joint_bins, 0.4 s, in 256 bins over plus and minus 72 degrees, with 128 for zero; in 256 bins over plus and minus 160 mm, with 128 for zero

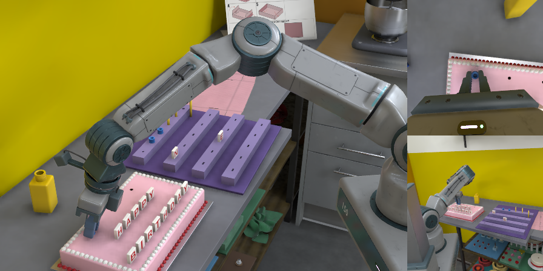R joints -142 -67 -119 82 -75 59 57, 716 -66 62, 25 -9 -96, -33 -95 1, 15. Torso joints 463. Base. Camera 598 847 804, -11 -86 -50, -99 13 0

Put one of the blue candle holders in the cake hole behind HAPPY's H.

128 128 128 127 129 129 127 98 128 128 128 128
